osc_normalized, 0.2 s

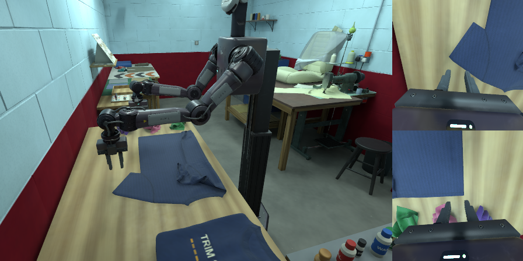R 603 -185 943, 0 0 -100, 99 15 0, 33. L 650 342 947, 0 0 -100, -99 -15 0, 33. Base. Camera 424 1143 1463, -12 -90 -42, -99 14 0

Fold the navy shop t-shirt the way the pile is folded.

[0.004, 0.001, -0.034, 0.000, 0.000, 0.000, 0.41, -0.001, 0.000, -0.029, 0.000, 0.000, 0.000, 0.40, 0.000, 0.000, 0.000]
